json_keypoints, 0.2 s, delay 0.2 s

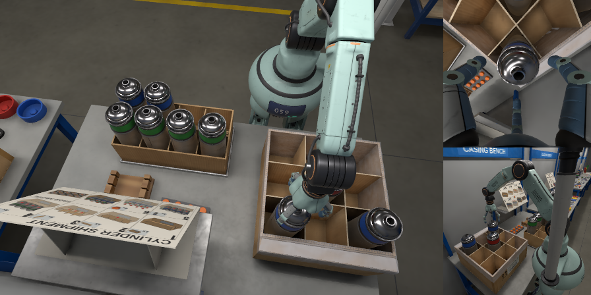R 547 21 341, 0 0 -100, 95 31 0, 115, tips 0 -65 147, 57 32 147, -57 32 147. Base. Camera 792 -156 1083, -47 -7 -88, -16 99 0
{"arm": {"points": [547.1, 20.5, 460.6, 482.7, -0.4, 340.8, 610.7, 41.6, 340.4], "thumb": [0.0, -65.3, 146.9], "index": [56.7, 32.3, 147.1], "middle": [-57.0, 32.5, 147.1]}, "base": [0.0, 0.0, 0.000]}

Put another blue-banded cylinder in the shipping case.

{"arm": {"points": [548.8, 23.2, 406.3, 485.0, 0.8, 286.3, 613.0, 44.0, 286.3], "thumb": [0.0, -65.4, 146.8], "index": [57.0, 32.5, 147.1], "middle": [-57.2, 32.4, 147.1]}}
